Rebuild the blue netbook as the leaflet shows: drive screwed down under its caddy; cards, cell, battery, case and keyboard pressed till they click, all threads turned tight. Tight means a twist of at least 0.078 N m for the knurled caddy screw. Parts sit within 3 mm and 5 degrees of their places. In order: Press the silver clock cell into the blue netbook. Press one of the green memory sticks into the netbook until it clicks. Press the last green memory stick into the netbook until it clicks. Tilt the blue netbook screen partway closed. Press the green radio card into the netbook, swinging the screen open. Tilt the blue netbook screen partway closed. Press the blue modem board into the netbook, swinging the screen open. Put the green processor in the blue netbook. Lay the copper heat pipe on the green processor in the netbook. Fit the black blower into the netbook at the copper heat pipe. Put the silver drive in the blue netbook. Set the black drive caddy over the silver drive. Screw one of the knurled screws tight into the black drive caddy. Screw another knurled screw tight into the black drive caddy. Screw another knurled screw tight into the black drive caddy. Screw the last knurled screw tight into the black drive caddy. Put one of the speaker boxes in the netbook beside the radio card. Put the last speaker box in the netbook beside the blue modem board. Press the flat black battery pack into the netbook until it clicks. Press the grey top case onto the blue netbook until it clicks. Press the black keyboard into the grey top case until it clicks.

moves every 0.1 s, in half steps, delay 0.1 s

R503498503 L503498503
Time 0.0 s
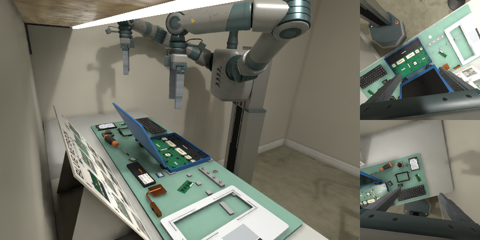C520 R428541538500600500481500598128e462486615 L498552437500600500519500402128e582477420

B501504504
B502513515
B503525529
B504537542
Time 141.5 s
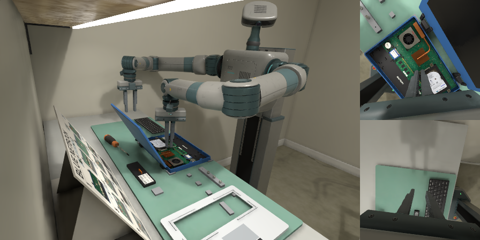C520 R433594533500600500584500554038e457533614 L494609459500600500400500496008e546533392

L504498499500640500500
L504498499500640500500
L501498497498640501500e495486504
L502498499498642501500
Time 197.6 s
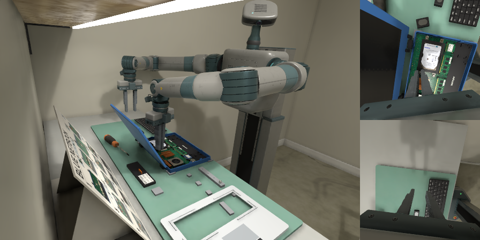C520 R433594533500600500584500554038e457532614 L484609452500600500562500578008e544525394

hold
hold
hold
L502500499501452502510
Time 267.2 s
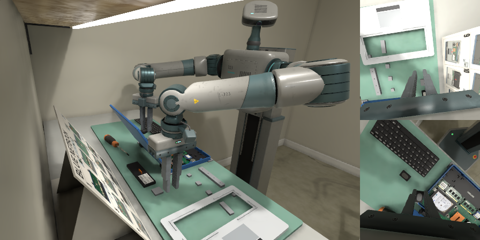C520 R465602487499600500594501466025e447542569 L500601376500600500419500442020e583516369

R628502531502388499500
R623514530502392499500e501506468
R600524526501412497500e503516473
R572528519501438497500e503518480
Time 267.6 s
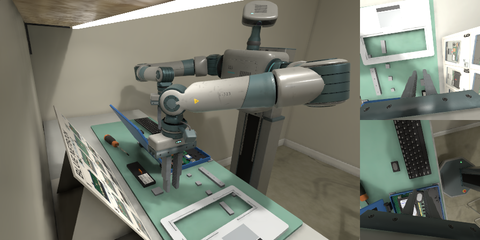C520 R486602492499600500595501530025e447542566 L500601376500600500419500442020e583516369

R540522511501466497500
R518512504
hold
hold
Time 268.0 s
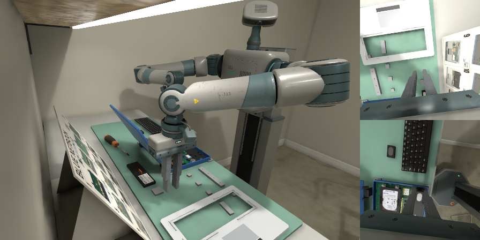C520 R495606494499600500583500555025e448544563 L500601376500600500419500442020e583516369

hold
R501514502
R501526502
R501532502
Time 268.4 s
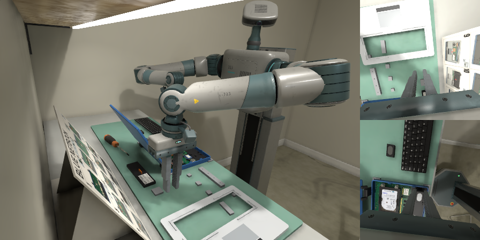C520 R496607494500600501583500556025e448545563 L500601376500600500419500442020e583516369

R501526502
R501516502
hold
hold
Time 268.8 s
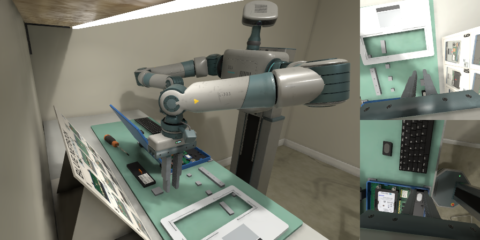C520 R496611494500600500583500556025e449548564 L500601376500600500419500442020e583516369

R501500502500500500510
R501500502500500500504
hold
hold
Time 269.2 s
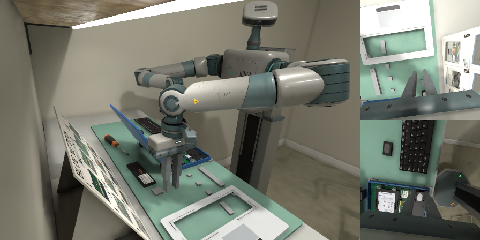C520 R495612494500600500583500556029e449548564 L500601376500600500419500442020e583516369

R503494501
R503478501
R499460503
R483452506
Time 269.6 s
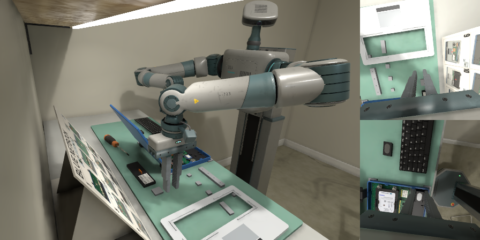C520 R496610494500600500583500556029e448548564 L500601376500600500419500442020e583516369

R462454512
R426464518
R397472526500502500509
R375484532
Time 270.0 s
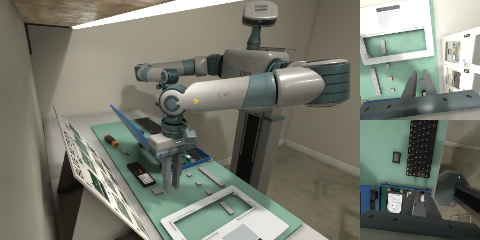C520 R487603496500600500583500556029e447542568 L500601376500600501419500442020e583516369

R368494534500504500500
R367506532
R375518532
R401528525499502503500
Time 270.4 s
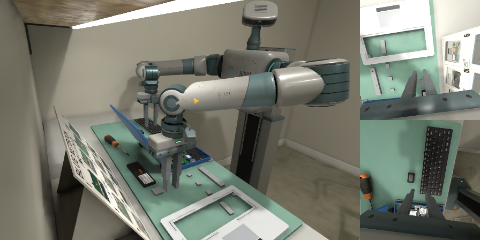C520 R465602501501600501584499554038e448539583 L500601376500600500419500442020e583516369

R432534518
R465524510
R489514504
R498502501
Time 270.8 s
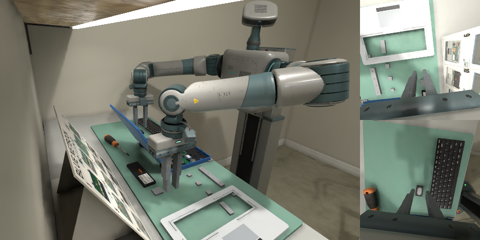C520 R453607504500600500584500553038e449541589 L499601376500600500419500442020e583516369

Re498494494
hold
hold
hold
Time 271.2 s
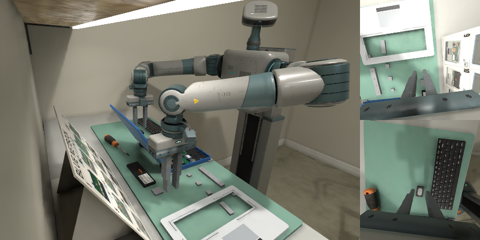C520 R453607504500600500585500553038e449540589 L500601376500600500419500442020e583516369

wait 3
R502498499
hold
hold
R503510501
R503522501500498500500
R503528501
R503526501
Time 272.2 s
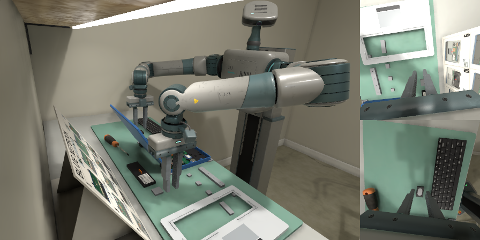C520 R453609504500600500584500554038e449541589 L500601376500600500419500442020e583516369

R503516501
hold
R502500499
hold
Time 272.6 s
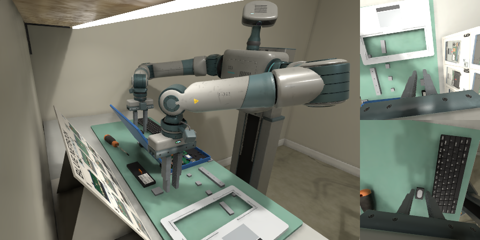C520 R453613504500600500584500554038e449543589 L500601376500600500419500442020e583516369

R502498499500500500462
hold
hold
hold
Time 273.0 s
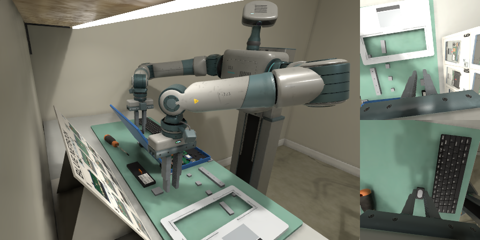C520 R453613504500600500584500554025e449543589 L500601376500600500419500442020e583516369

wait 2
R503476501
R509452497
R532430476
R564426452
R593442429
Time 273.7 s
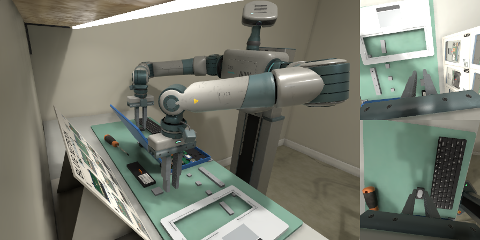C520 R454607503500600500584500554025e449540588 L499601376500600500419500442020e583516369

R612462414
R622484408502498499500e494500369
R626494406
R628498406
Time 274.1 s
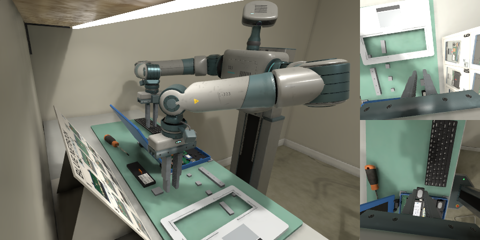C520 R472599489499600500584500554025e447538569 L500601376500600500419500442020e583516369

R627498404
R625498405
R625500405
R626500406497498499500
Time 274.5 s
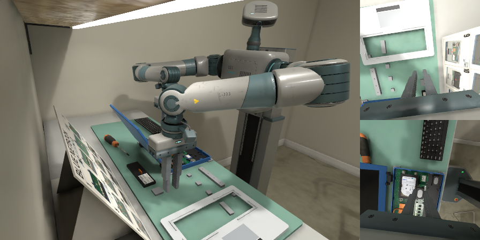C520 R494599472499600501584500555025e450539543 L500601376500600500419500442020e583516369

R626502406
R624508407
R617520412
R594532430
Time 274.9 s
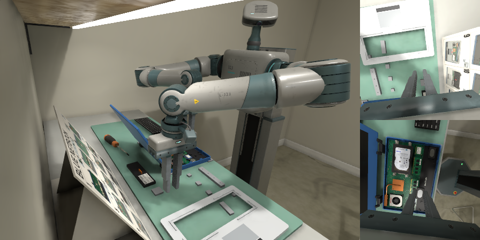C520 R515600455500600501583500555025e460541518 L500601376500600500419500442020e583516369

R566538453498498501500
R534528477
hold
hold
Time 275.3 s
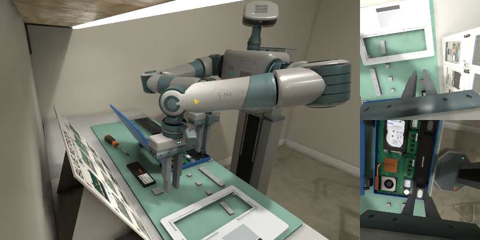C520 R529605445499600501583500556025e469545504 L500601376500600501419500442020e583516369

hold
hold
hold
hold
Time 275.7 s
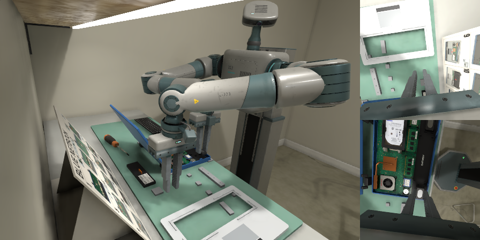C520 R529606445499600500583500556025e470545504 L500601376500600500419500442020e583516369

R499498503
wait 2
R499512503
R499526503
R499532503
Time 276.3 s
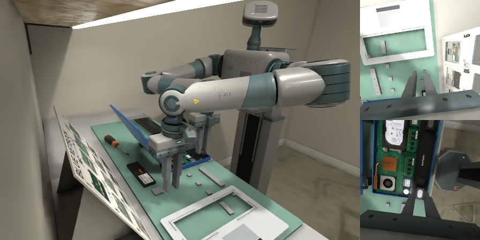C520 R529607445499600500583500556025e469546504 L500601376500600501419500442020e583516369

R501526502
hold
hold
R499504503
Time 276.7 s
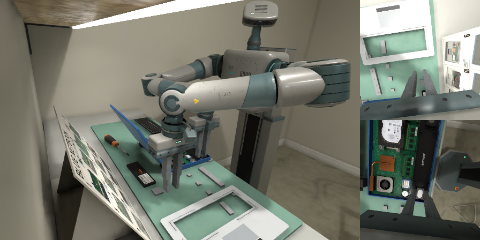C520 R529611445499600500583500556025e470548505 L500601376500600500419500442020e583516369

hold
hold
R499500503500500500510 L525498499500496500500
R499496503500500500504 L549498495500494500500
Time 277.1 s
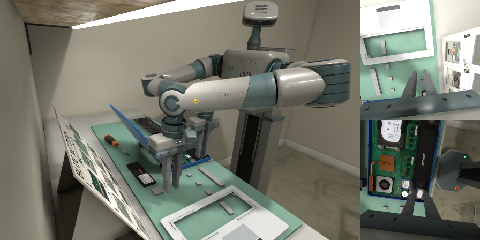C520 R529611445500600500583500556030e470549505 L500601376500600501419500442020e583516369

R501478504 L574498488498492501500
R496454506 L586496486498490501500
R467432514 L592496484500490500500
R431422527500502500500 L594498484501490497500
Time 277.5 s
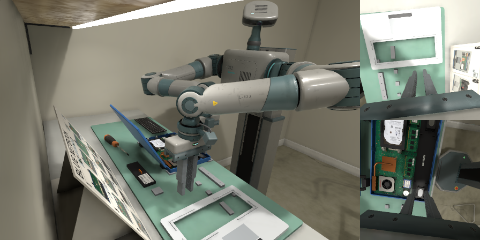C520 R528607445500600500583500556029e469547505 L512601374499600500422499437020e594516365

R393426540 L591498482501492497500
R373434549500502500509 L591498482499492498500e585498489
R363444555 L591498480500492500500
R359446558 L592498478500492500500
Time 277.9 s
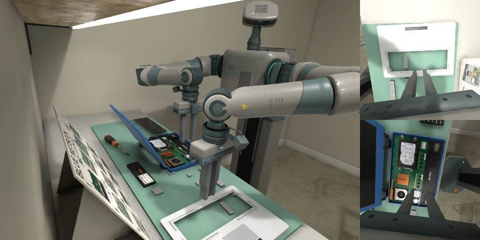C520 R510595451500600500583500555038e460539516 L528601370500600500425500434020e609516363

R358450559 L591498476500492500500
R358452559 L591498474499492498500
R357452557499502498500 L591498474
R357452557493502492500 L589498470501496497500
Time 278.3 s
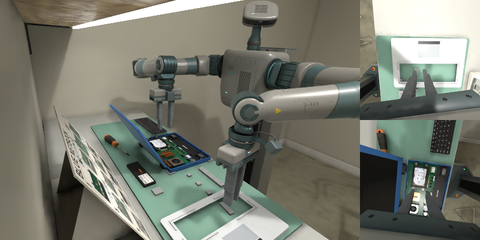C520 R485586461500600500583500555038e451533536 L544601366500600500429500430020e626517362

R355452552479504478500 L588498467500496500500
R354452548465506461500 L581498465
R351454540449508446500 L549498472500502500500
R349454530440510439500 L509498482499508498500e500494500
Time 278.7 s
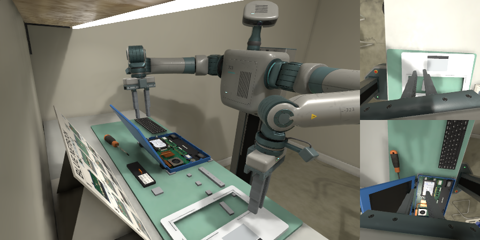C520 R460578469516598487584493554038e447532558 L559601360499600500430499429020e641520364

R354456514441510440500 L468500499499510498500
R361458498448508449500 L443500512499510498500
R388464478461504463500 L430500525500510500500
R423470457475502477500 L422498532500508500500
